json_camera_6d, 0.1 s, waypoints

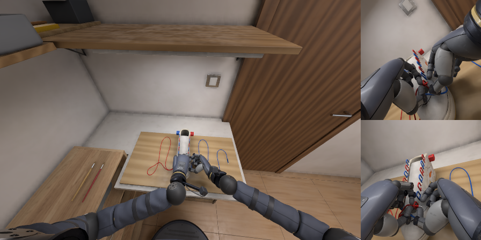R 41 235 649, -86 26 45, 17 -68 72, 5, tips 17 32 106, 18 61 108, 6 44 74, -10 40 66, -21 39 60. L 23 229 647, 3 31 95, -18 94 -30, 0, tips 18 -37 106, 20 -53 108, 6 -45 63, -10 -43 56, -22 -42 51. Base. Camera 1560, 0 -71 -70
{"right": {"position": [0.041, 0.235, 0.649], "rotation": [-0.489, -0.689, -0.535, 0.172, -0.678, 0.715], "gripper": 0.005, "thumb": [0.017, 0.032, 0.106], "index": [0.018, 0.061, 0.108], "middle": [0.006, 0.044, 0.074], "ring": [-0.010, 0.040, 0.066], "little": [-0.021, 0.039, 0.060]}, "left": {"position": [0.023, 0.229, 0.647], "rotation": [0.983, 0.162, -0.082, -0.179, 0.937, -0.300], "gripper": 0.000, "thumb": [0.018, -0.037, 0.106], "index": [0.020, -0.053, 0.108], "middle": [0.006, -0.045, 0.063], "ring": [-0.010, -0.043, 0.056], "little": [-0.022, -0.042, 0.051]}, "base": [0.000, 0.000, 0.000]}

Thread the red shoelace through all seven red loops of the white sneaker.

{"right": {"position": [0.040, 0.235, 0.649], "rotation": [-0.489, -0.689, -0.535, 0.172, -0.678, 0.715], "gripper": 0.004, "thumb": [0.017, 0.031, 0.106], "index": [0.017, 0.062, 0.108], "middle": [0.006, 0.044, 0.074], "ring": [-0.010, 0.040, 0.066], "little": [-0.021, 0.039, 0.060]}, "left": {"position": [0.023, 0.230, 0.648], "rotation": [0.981, 0.170, -0.090, -0.189, 0.935, -0.299], "gripper": 0.000, "thumb": [0.018, -0.041, 0.104], "index": [0.021, -0.047, 0.104], "middle": [0.007, -0.045, 0.063], "ring": [-0.011, -0.042, 0.057], "little": [-0.021, -0.042, 0.051]}, "base": [0.000, 0.000, -0.001]}
